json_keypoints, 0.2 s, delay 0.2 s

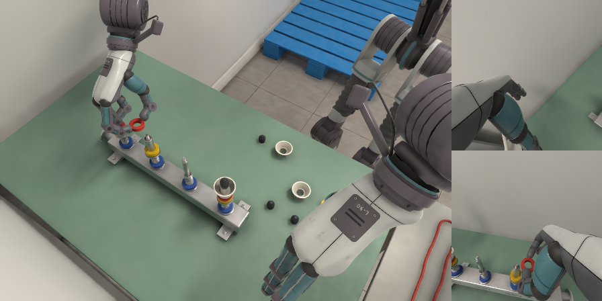R 762 -227 193, -5 41 -91, 99 13 0, 16, tips 25 33 134, 26 82 136, 9 56 79. L 729 242 323, 0 0 -100, -100 0 0, 119, tips 21 13 152, 30 -130 154, 6 -130 154. Base. Camera 900 271 794, -35 -43 -83, -77 64 -2
{"right": {"points": [768.1, -275.9, 302.4, 744.4, -229.3, 193.0, 779.8, -224.6, 193.1], "thumb": [24.6, 32.5, 133.8], "index": [26.0, 81.6, 135.7], "middle": [8.8, 55.7, 79.0]}, "left": {"points": [729.3, 242.0, 442.8, 659.8, 242.0, 322.8, 798.8, 242.0, 322.9], "thumb": [21.3, 13.5, 151.9], "index": [30.0, -129.6, 153.6], "middle": [5.8, -130.1, 154.5]}, "base": [0.0, 0.0, 0.000]}

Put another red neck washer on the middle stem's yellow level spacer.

{"right": {"points": [769.0, -249.0, 299.0, 747.9, -202.9, 189.8, 768.6, -200.2, 188.9], "thumb": [24.5, 34.6, 132.7], "index": [26.7, 77.6, 134.5], "middle": [8.8, 55.7, 80.7]}, "left": {"points": [729.5, 241.9, 442.6, 659.9, 242.0, 322.6, 798.9, 241.9, 322.6]}, "base": [0.0, -0.1, 0.000]}
